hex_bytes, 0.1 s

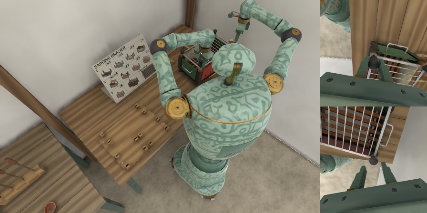R 481 862 1056, 0 100 0, 38 0 93, 40. L 228 899 859, 0 100 0, -62 0 79, 26. Base. Camera 1912, -3 85 52, 100 4 0

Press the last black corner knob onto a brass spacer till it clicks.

800800800800800800A1E8067FE81D800800800D8F800800800
